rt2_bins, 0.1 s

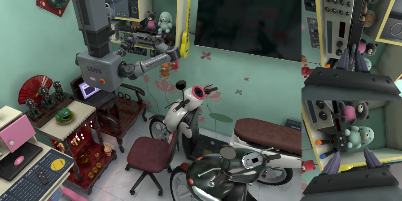R 670 -194 717, 96 28 0, 0 0 100, 70. L 678 93 651, 100 1 0, 0 0 100, 22. Base. Camera -1123 -1037 1500, 69 38 -62, 45 -89 -3

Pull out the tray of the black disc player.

0 128 128 128 128 128 128 65 128 128 128 128 128 128 180 128 128 128
